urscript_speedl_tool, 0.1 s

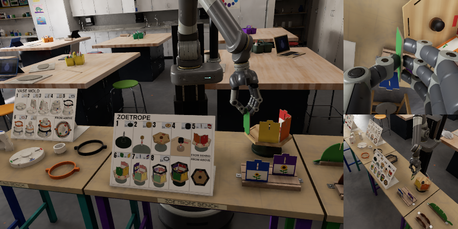R 291 438 999, 13 99 -7, 99 -13 5, 0, tips 0 -11 176, 30 10 178, 0 10 178, -30 10 178. Base. Camera 673, -3 40 91, 100 7 0

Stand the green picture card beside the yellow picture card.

speedl(in_tool([0.031, 0.080, 0.069, 0.03, 0.12, -0.34]), a=5)
rq_move(255)
set_thumb([0.000, 0.000, 0.000])
set_index([0.000, 0.000, 0.000])
set_middle([0.000, 0.000, 0.000])
set_ring([0.000, 0.000, 0.000])
set_base([0.000, 0.000, 0.00])
